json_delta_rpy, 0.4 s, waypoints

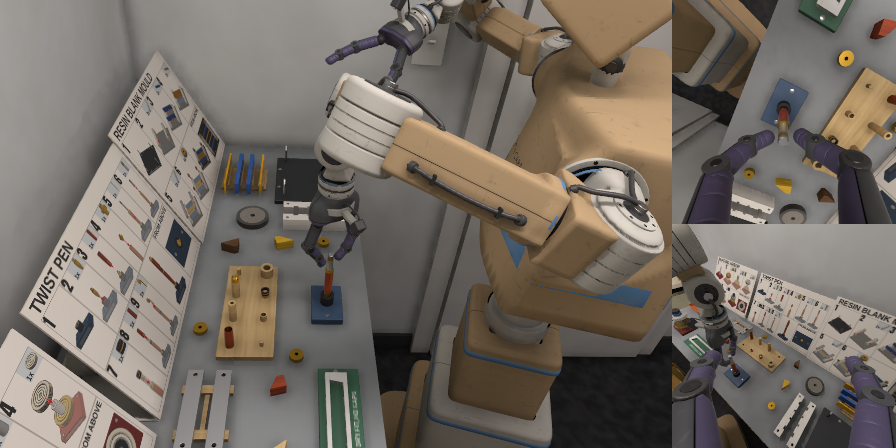R 401 -139 382, 55 70 -45, 80 -60 4, 126, tips 0 -74 146, 0 74 147. L 374 99 134, 0 -1 -100, 70 72 0, 19, tips 0 18 146, 0 -18 146. Base. Camera 231 809 784, 15 -77 -62, -97 -25 7

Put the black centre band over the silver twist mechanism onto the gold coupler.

{"right": {"position": {"x": -0.2, "y": -0.3, "z": 0.0}, "rotation": {"roll": 0.0, "pitch": -0.1, "yaw": 0.0}}, "left": {"position": {"x": -0.4, "y": -0.4, "z": 8.7}, "rotation": {"roll": 0.0, "pitch": 0.0, "yaw": 0.4}, "grip": 0.19, "thumb": {"thumb_x": 0.0, "thumb_y": 4.0, "thumb_z": 0.0}, "index": {"index_x": 0.0, "index_y": -3.0, "index_z": 0.0}}}
